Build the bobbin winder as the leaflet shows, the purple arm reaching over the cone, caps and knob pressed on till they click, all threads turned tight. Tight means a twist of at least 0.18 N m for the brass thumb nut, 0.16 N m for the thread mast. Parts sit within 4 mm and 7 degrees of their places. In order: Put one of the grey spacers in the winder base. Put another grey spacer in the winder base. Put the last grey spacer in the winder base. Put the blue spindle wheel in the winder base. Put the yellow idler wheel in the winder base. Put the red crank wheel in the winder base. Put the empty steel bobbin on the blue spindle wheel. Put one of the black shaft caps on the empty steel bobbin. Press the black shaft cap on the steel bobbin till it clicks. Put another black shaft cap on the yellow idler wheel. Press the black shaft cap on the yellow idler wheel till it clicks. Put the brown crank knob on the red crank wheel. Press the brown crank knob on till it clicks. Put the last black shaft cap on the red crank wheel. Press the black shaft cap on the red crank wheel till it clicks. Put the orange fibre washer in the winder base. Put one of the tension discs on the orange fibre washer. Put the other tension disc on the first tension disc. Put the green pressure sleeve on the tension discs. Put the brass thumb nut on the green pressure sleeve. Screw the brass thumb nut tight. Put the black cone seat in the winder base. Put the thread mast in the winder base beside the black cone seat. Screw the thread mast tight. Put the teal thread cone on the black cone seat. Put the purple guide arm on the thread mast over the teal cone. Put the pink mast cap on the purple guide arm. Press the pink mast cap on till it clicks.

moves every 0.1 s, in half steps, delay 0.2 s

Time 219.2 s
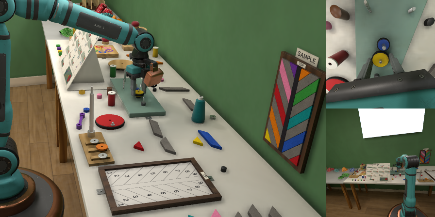C524 R485667648500600500575500566052

R500490500
R500478500
R497458492500498500500
R493438478500490500500
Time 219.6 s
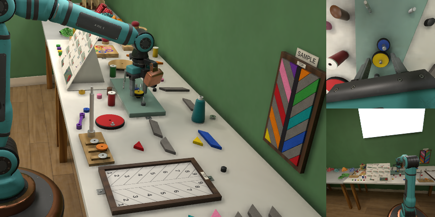C524 R485667648500600500575500566056

R483432450500478500500
R475442418500464500500
R467458393500450500500
R463474381500438500500
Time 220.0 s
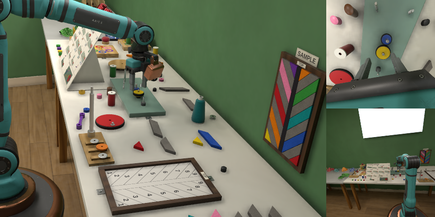C524 R484658644500600500570500571056

R463484378500432500467
R462490379499430498500
R463492381497428499500
R461492382497426499500
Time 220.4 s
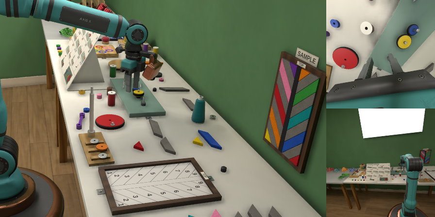C524 R478654625500600501543499590033

R464496381498426501500
R462500379498428500500
R464508381500434500500
R464518383498440500500
